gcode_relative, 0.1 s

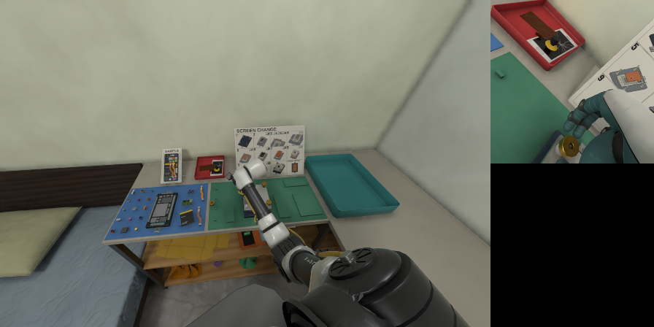R 550 -338 67, 0 0 -100, 97 -24 0, 32, tips 14 23 124, 24 71 125, 6 70 125, -10 40 62, -22 40 55. Base. Head -32 40. Camera 72 -49 695, 64 -40 -65, -52 -85 1

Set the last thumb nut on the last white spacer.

G91 G1 X-0.3 Y0.5 Z5.4 A0.0 B0.0 C0.0 S31.7
M100 (ring) 0.1 -0.3 1.2
